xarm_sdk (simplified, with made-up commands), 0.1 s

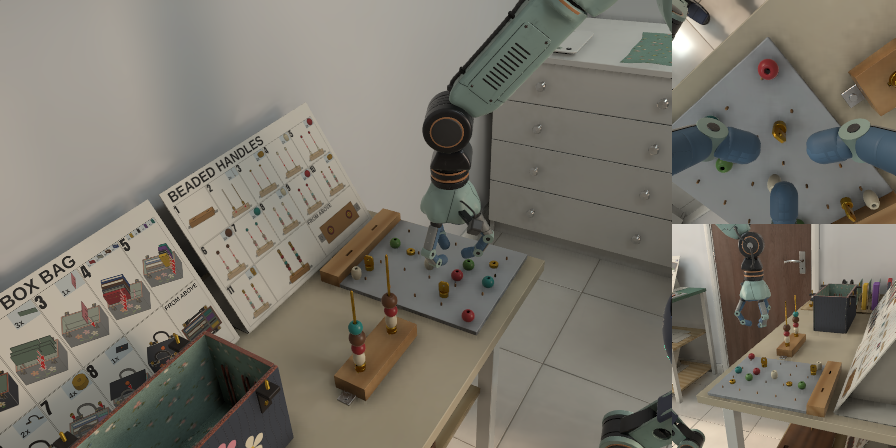R 421 52 939, -1 0 -100, 99 13 -1, 32, tips 0 -24 133, 21 12 133, -21 12 133. Base. Camera 231 906 1610, 35 -75 -56, -93 -36 -10
arm.set_servo_cartesian([421.0, 52.4, 939.0, -179.4, -0.1, 97.2])
arm.set_gripper_position(193)
arm.move_thumb(0.0, -24.5, 132.8)
arm.move_index(21.0, 11.7, 132.8)
arm.move_middle(-20.6, 12.0, 132.5)
base.move(0.0, 0.0, 0.0)

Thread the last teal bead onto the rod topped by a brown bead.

arm.set_servo_cartesian([398.5, 15.1, 908.0, -179.4, -0.1, 90.7])
arm.set_gripper_position(194)
arm.move_thumb(0.0, -25.2, 133.1)
arm.move_index(20.8, 11.5, 132.6)
arm.move_middle(-20.7, 12.1, 132.4)
base.move(-0.1, 0.0, 0.0)
